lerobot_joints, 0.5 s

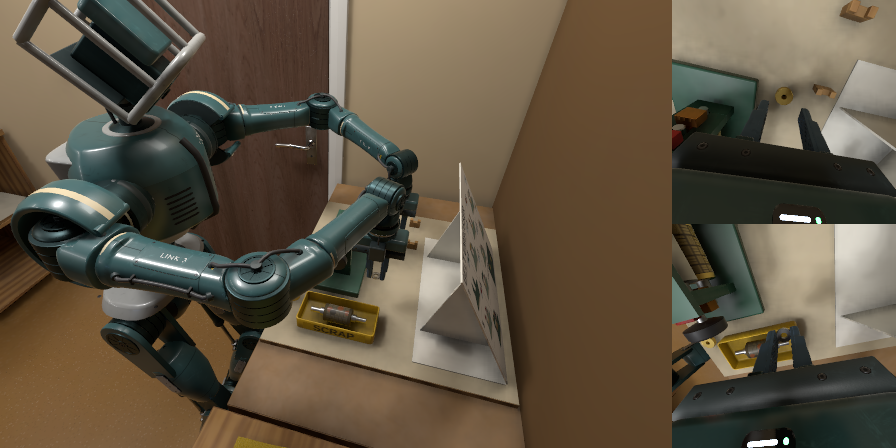R joints 89 9 -87 71 -92 92 -22, 519 -3 133, 1 0 -100, 99 -10 1, 18. L joints 91 35 -99 77 -88 82 -53, 549 208 89, 0 0 -100, 100 -9 0, 42. Torso joints 444. Base. Camera 512 -564 715, -12 77 -63, 99 17 2
{"right_j1.pos": 88.6, "right_j2.pos": 9.1, "right_j3.pos": -87.5, "right_j4.pos": 71.1, "right_j5.pos": -92.3, "right_j6.pos": 91.5, "right_j7.pos": -22.3, "right_grip.pos": 17, "left_j1.pos": 90.6, "left_j2.pos": 35.2, "left_j3.pos": -98.7, "left_j4.pos": 77.4, "left_j5.pos": -87.7, "left_j6.pos": 82.0, "left_j7.pos": -53.3, "left_grip.pos": 39, "t1.pos": 444.4, "forward.pos": 0.0, "left.pos": 0.0, "turn_left.pos": 0.0}

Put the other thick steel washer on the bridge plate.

{"right_j1.pos": 93.6, "right_j2.pos": 3.5, "right_j3.pos": -83.5, "right_j4.pos": 84.1, "right_j5.pos": -87.0, "right_j6.pos": 97.0, "right_j7.pos": -3.3, "right_grip.pos": 9, "left_j1.pos": 89.1, "left_j2.pos": 34.9, "left_j3.pos": -99.3, "left_j4.pos": 77.2, "left_j5.pos": -88.9, "left_j6.pos": 80.2, "left_j7.pos": -53.1, "left_grip.pos": 39, "t1.pos": 444.3, "forward.pos": 0.0, "left.pos": 0.0, "turn_left.pos": 0.0}
